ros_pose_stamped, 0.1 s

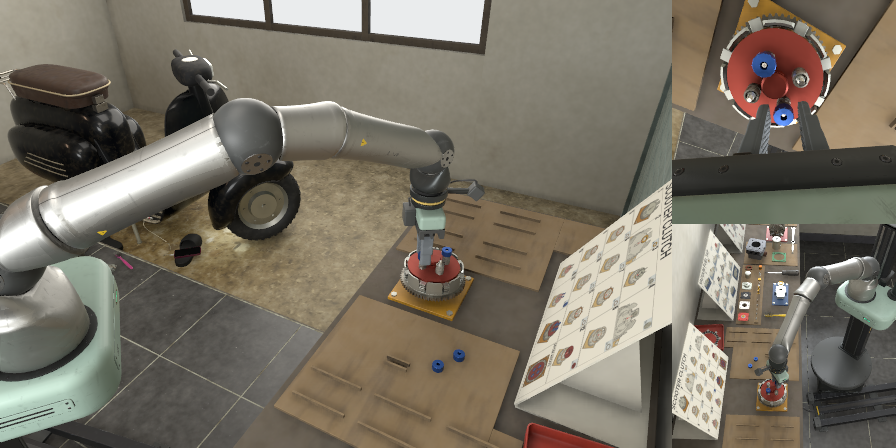R 723 16 884, 0 0 -100, -32 -95 0, 28. Base. Camera 289 -692 1506, 28 78 -56, 94 -35 -3
pose: {position: {x: 0.7228, y: 0.0161, z: 0.8838}, orientation: {x: 0.987, y: -0.163, z: -0.001, w: 0.002}}
gripper: {position: 0.0278}
base: {forward: 0.0000, left: 0.0000, turn_left: 0.000}

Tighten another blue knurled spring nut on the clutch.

pose: {position: {x: 0.7220, y: 0.0168, z: 0.8828}, orientation: {x: 0.995, y: -0.102, z: 0.002, w: -0.001}}
gripper: {position: 0.0138}
